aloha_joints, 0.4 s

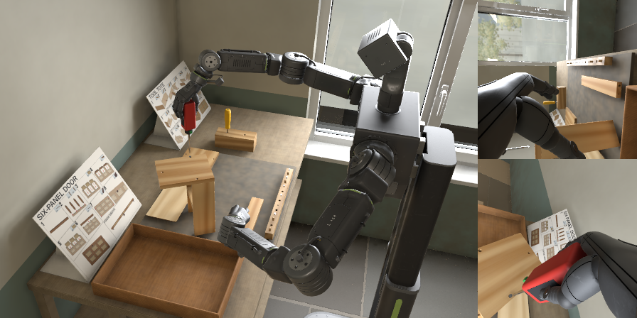R joints 95 18 -87 45 105 -63 -26, 698 -91 1280, 0 0 -100, 64 77 0, 35, tips 13 16 104, 17 64 105, 3 64 105, -12 62 102, -23 61 92. L joints 37 64 -62 105 125 -40 -128, 457 168 1066, 55 -41 -72, 47 87 -14, 81, tips 13 11 103, 20 -87 105, 5 -89 105, -8 -33 56, -18 -33 50. Torso joints 932. Base. Camera 135 1249 2134, 22 -78 -58, -96 -28 2
[0.646, 1.117, -1.080, 1.832, 2.174, -0.706, -2.236, 1.00, 0.013, 0.011, 0.103, 0.020, -0.087, 0.105, 0.005, -0.089, 0.105, -0.008, -0.033, 0.056, -0.018, -0.033, 0.050, 1.664, 0.317, -1.510, 0.784, 1.834, -1.103, -0.454, 0.44, 0.013, 0.016, 0.104, 0.017, 0.064, 0.105, 0.003, 0.064, 0.105, -0.012, 0.062, 0.102, -0.023, 0.061, 0.092, 0.932, 0.000, 0.000, 0.000]

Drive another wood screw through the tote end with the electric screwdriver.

[0.691, 1.043, -1.094, 1.725, 2.136, -0.701, -1.587, 1.00, 0.013, 0.011, 0.103, 0.020, -0.089, 0.105, 0.005, -0.090, 0.105, -0.008, -0.034, 0.056, -0.018, -0.033, 0.050, 1.664, 0.320, -1.511, 0.789, 1.833, -1.101, -0.451, 0.25, 0.019, 0.065, 0.078, 0.017, 0.038, 0.097, 0.004, 0.047, 0.099, -0.010, 0.056, 0.101, -0.023, 0.061, 0.092, 0.934, 0.000, 0.000, 0.000]
